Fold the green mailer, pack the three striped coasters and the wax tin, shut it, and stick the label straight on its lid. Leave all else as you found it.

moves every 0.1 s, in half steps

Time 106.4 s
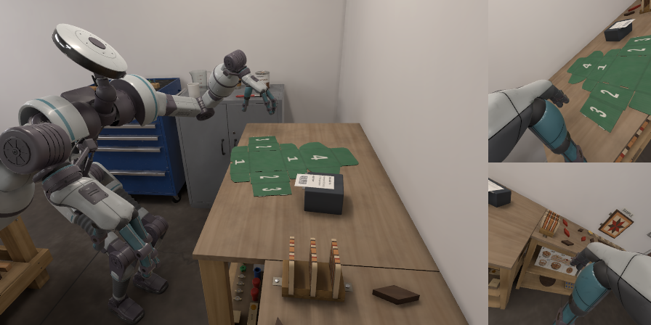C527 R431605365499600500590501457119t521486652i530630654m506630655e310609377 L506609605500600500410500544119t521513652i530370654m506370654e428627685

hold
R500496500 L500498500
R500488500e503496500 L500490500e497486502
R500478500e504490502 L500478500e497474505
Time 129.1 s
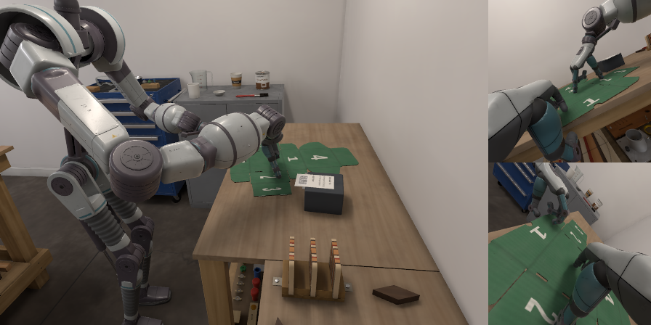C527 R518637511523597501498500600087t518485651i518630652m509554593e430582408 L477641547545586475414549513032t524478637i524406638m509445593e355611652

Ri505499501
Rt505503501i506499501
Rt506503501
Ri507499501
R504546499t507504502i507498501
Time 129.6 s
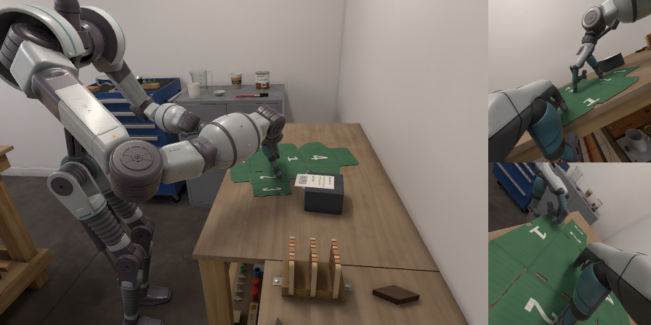C527 R518637511524597501498500600088t519484651i519630652m509554593e430582408 L477641547545586475414549513032t524478637i524406638m509445593e355612652

R504546499t507505502i507497501
Ri507495502
Rt507506502i507493503
Rt507506502i507490504
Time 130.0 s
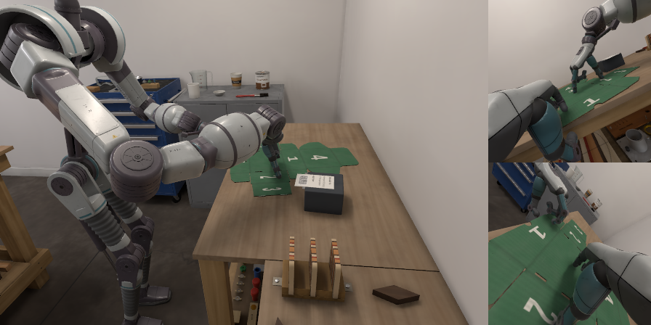C527 R519637511524597501498500600088t520484651i521630652m509554593e430582408 L477641547545586475414549513032t524478637i524406638m509445593e355612652

Rt508507503i507488505
R502546499t508508503i507486505
Ri507485505
Rt508509503i507484504
Rt507510503
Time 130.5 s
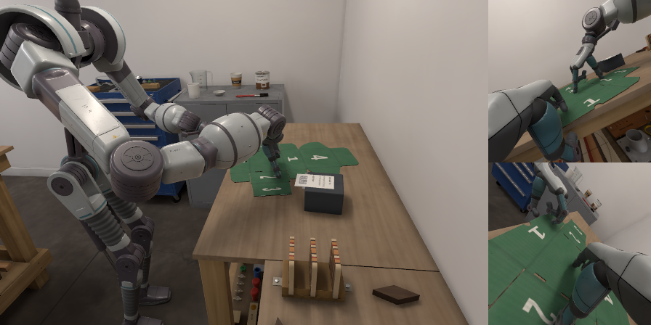C527 R519637511524597501498499600087t521483651i522628653m509554593e430582408 L477641547545586475414549513032t524478637i524406638m509445593e355612652

hold
Rt507511503
Rt507512504
Rt507513504
Rt507514504
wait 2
Rt507512503
Rt507511503
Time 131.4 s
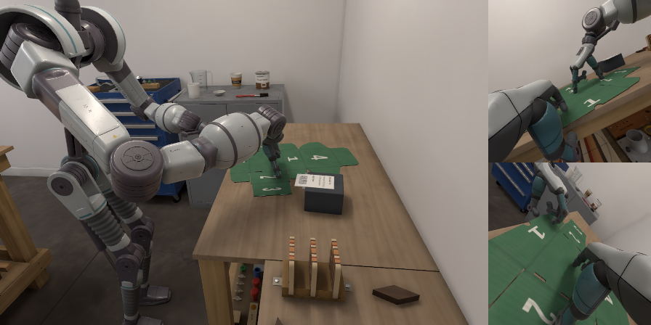C527 R519636511524597501498499600087t521483651i522629653m509554593e430582408 L477640547545586475414549513032t524478637i524406638m509445593e355612652

Rt507510503
Rt506509502
Ri505484504 L507504499
Rt506509502 L520504499
Rt506508502 L534502501
L536490500502502506500
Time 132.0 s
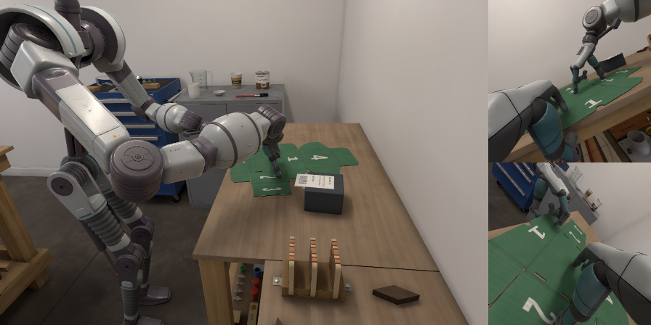C527 R519636511524597501498500600087t522484651i522629652m509554593e430582408 L479640547545586475414549513032t524478637i524406638m509445593e358612651

L530476499503502513500
L531462501505502522500t500500499
Rt505507501 L537458499505504529500e604454525
L548452500508506532500
